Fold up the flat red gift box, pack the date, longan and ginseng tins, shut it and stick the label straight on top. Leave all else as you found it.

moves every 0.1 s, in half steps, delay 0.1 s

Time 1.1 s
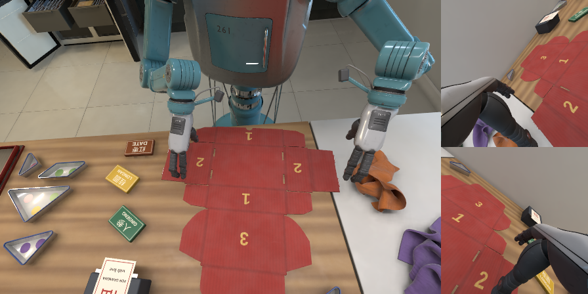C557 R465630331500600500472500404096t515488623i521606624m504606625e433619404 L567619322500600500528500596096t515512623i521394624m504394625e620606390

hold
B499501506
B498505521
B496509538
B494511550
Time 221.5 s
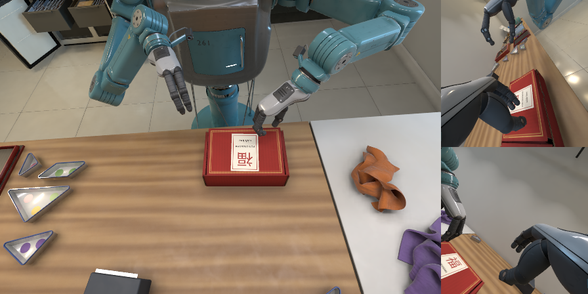C557 R470593346527581447519442421052t515514625i521580625m504581625e397618389 L523616346495600498591505542026t515474624i521432626m504432625e602582400

L599466498498526502500e527488536
L591468498498524502500e516490523
L571476499498518502500
L543486500500512500500
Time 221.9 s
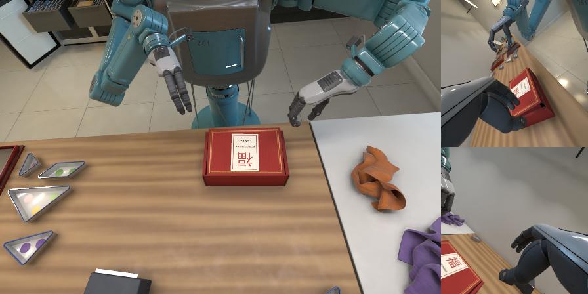C557 R470593346527581447519442421052t515514625i521580625m504581625e397618389 L544609345492600498597508524026t515474625i521432626m504432625e608580407

L520494498
L506498499500502500500
L502500500
hold
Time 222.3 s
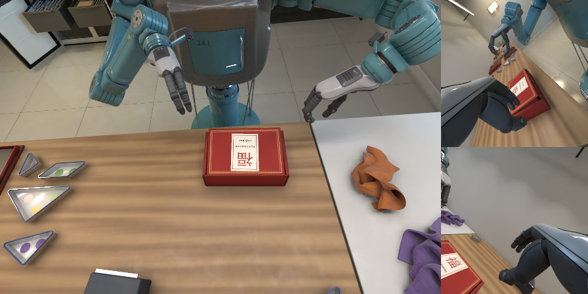C557 R470593346527581447519442421052t515514625i521580625m504581625e397618389 L550607345491600498598509518026t515474625i521432626m504432625e609580409

hold
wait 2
R498498502
hold
R500500502
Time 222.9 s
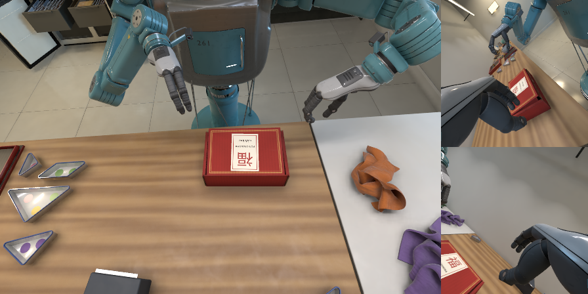C557 R469593346527581447519442421052t515514625i521580625m504581625e397618389 L550607345491600498598509519026t515474625i521432626m504432625e609580409

hold
hold
L466518502502502498500
L433536502501502494500
L417544503501502494500
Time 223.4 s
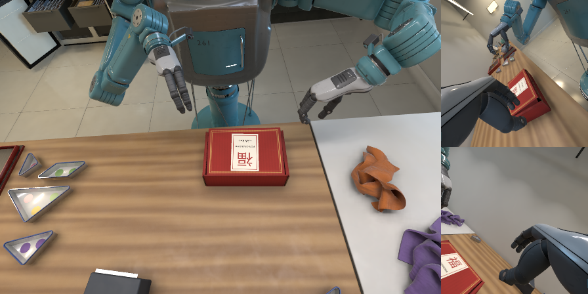C557 R470593346527581447519442421052t515514625i521580625m504581625e397618389 L544611346493600499598507518026t515474625i521432626m504432625e607581406

L418542505501502494500
L418542505501504494500e471508465
L421542504
L444544504500502498500
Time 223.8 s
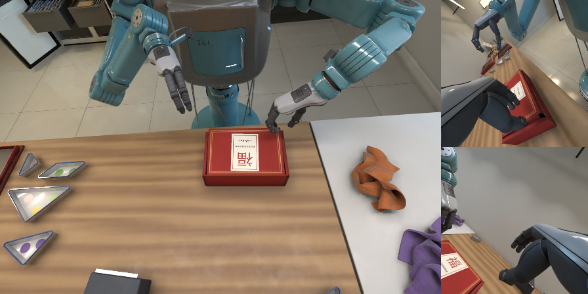C557 R470593346527581447519442421052t515514625i521580625m504581625e397618389 L528618346497600499599503516026t515474625i521432626m504432625e602583400

L470548503
L490542502500500500500
L496536503
L501530504
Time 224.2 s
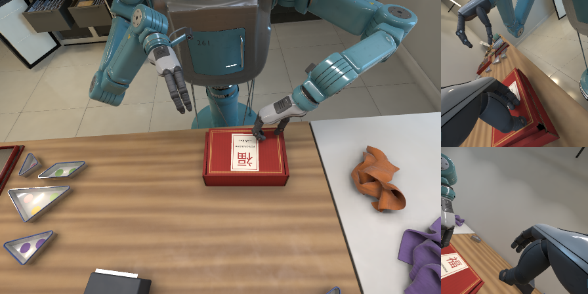C557 R470593346527581447519442421052t515514625i521580625m504581625e397618389 L522628347498600500599502515026t515474625i521432626m504432625e599586396

L501530504
L500524502
L500516500
L500512500
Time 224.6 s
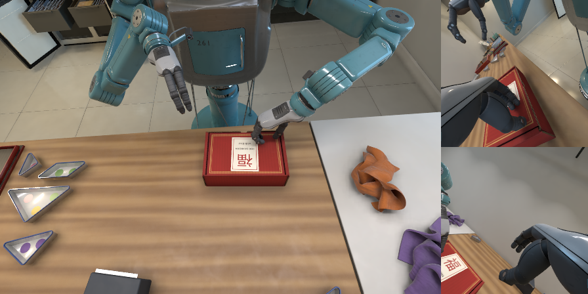C557 R470593346527581447519442421052t515514625i521580625m504581625e397618389 L522633347498600500599502515026t515474625i521432626m504432625e599589397

L500514500
hold
Lt500499500
L502512500
L502508500
L500506500
L500504500
L500502500
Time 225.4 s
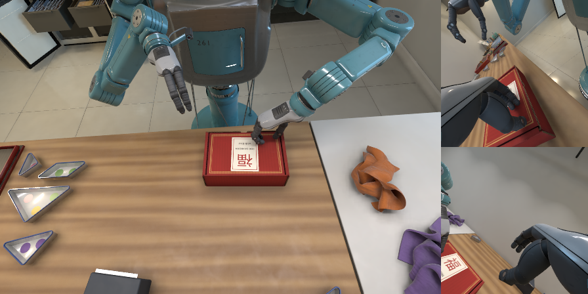C557 R469593346527581447519442421052t515514625i521580625m504581625e397618389 L522633347498600500599502515026t515474624i521432626m504432625e599589397

L500498500
L500494500
L500488500
L500480500
L500474500e502482498
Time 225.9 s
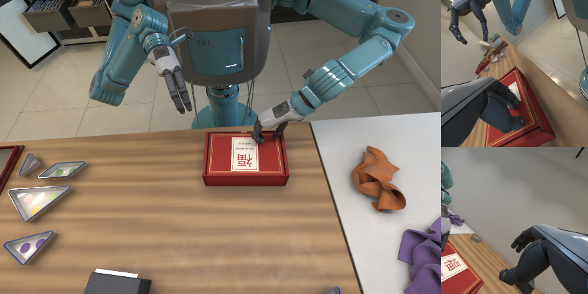C557 R470593346527581447519442421052t515514625i521580625m504581625e397618389 L522630347498600500599502515026t515473624i521432626m504432625e599588397

L500476500
L500480500
L500488500
hold
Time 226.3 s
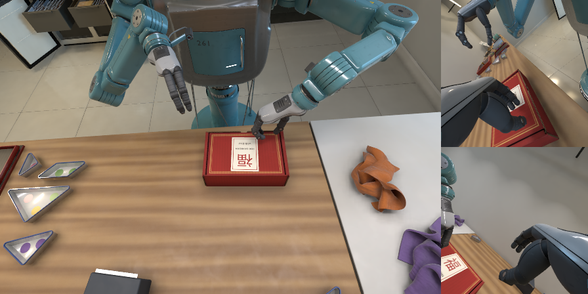C557 R470593346527581447519442421052t515514625i521580625m504581625e397618389 L522626347498600500599502515026t515473624i521432626m504432625e599586397

hold
hold
L508470501t500506500i500495500m500495500
L518440501t500511500i500490500m500490500
L543438502498498502500t500516500i500485500m500485500
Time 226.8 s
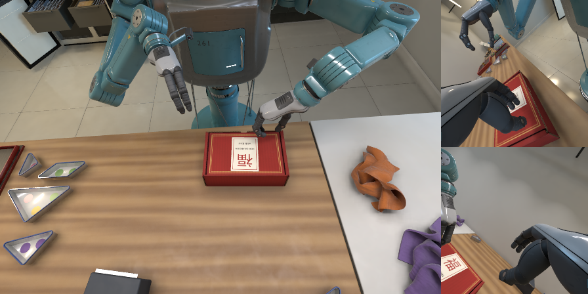C557 R470593346527581447519442421052t515514625i521580625m504581625e397618389 L523622347498600500599502515030t515476625i521430626m504430625e599585397

L566454504t500514500i500486500m500486500
L578462506501498504500
L578462506501498504500
L578462506499498504500e530482543
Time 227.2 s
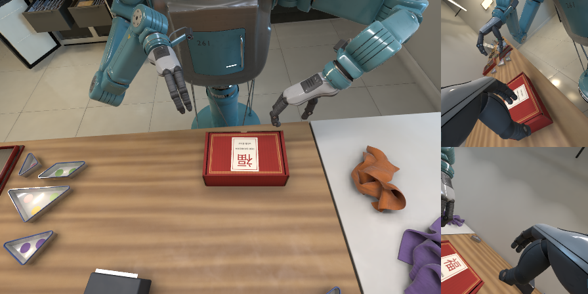C557 R470593346527581447519442421052t515514625i521580625m504581625e397618389 L537612348495600499598505517061t515491625i521415626m504415625e605581403

L578464506499498504500
L572466505501498504500
L564470505501498504500
L543480502
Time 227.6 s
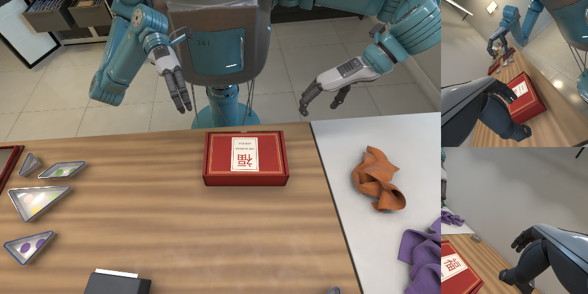C557 R470593346527581447519442421052t515514625i521580625m504581625e397618389 L553604350492600498598508518062t515492625i521414626m504414625e611579411

L525490502
L510496500
hold
hold
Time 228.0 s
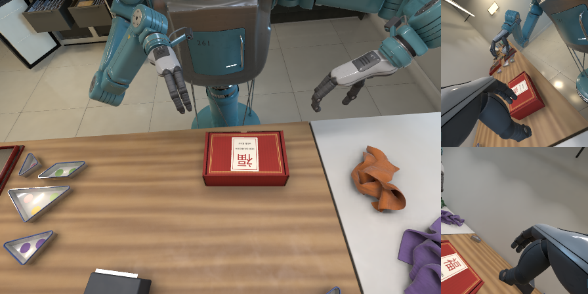C557 R469593346527581447519442421052t515514625i521580625m504581625e397618389 L558602350491600498598509518062t515492625i521414626m504414625e612578414

hold
hold
hold
hold
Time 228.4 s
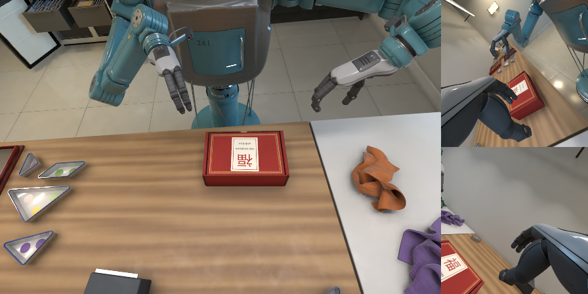C557 R470593346527581447519442421052t515514625i521580625m504581625e397618389 L558602350492600498598509519062t515492625i521414626m504414625e612578414

hold
hold
hold
hold
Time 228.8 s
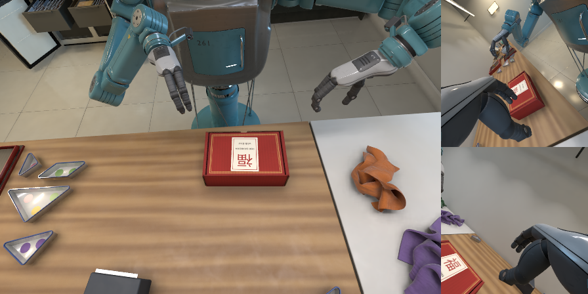C557 R470593346527581447519442421052t515514625i521580625m504581625e397618389 L558602350492600498598509519062t515492625i521414626m504414625e612578414

done
